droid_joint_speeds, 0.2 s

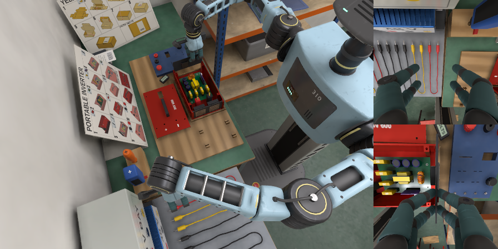R joints 97 102 -93 124 -90 94 -70, 338 -430 121, 1 -2 -100, 3 -100 2, 0, tips 19 -5 130, 19 7 131, -19 7 130, -19 -6 130. L joints 101 14 -95 50 -81 95 -52, 601 116 182, 0 0 -100, 2 -100 0, 60, tips 19 38 131, 19 -38 131, -19 -38 131, -19 37 131. Torso joints 677. Base. Camera 563 249 896, -9 -43 -90, -94 33 -6

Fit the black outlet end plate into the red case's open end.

[-0.02, -0.04, -0.02, -0.03, 0.00, -0.02, 0.00, 1.00, 0.000, 0.000, 0.000, 0.000, 0.000, 0.000, 0.000, 0.000, 0.000, 0.000, 0.000, 0.000, 0.00, 0.00, 0.00, 0.00, 0.00, 0.00, 0.00, 0.46, 0.000, 0.000, 0.000, 0.000, 0.000, 0.000, 0.000, 0.000, 0.000, 0.000, 0.000, 0.000, 0.000, 0.000, 0.000, 0.00]
